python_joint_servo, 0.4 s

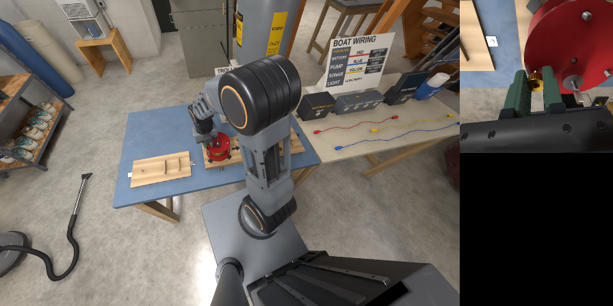R joints -13 15 122 0 42 -168, 422 83 966, 0 0 -100, 1 -100 0, 19. Torso joints 522. Base. Head -22 58. Camera 4 141 1536, 49 -20 -85, -37 -93 0
arm.servo_j([-0.224, 0.266, 2.137, 0.004, 0.734, -2.932])
arm.gripper.move(0.019)
torso.move(0.522)
base.move(0.000, 0.000, 0.000)
head.move(-0.383, 1.013)

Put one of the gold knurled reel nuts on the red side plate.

arm.servo_j([-0.224, 0.299, 2.141, 0.004, 0.698, -2.932])
arm.gripper.move(0.000)
base.move(0.000, 0.000, 0.001)
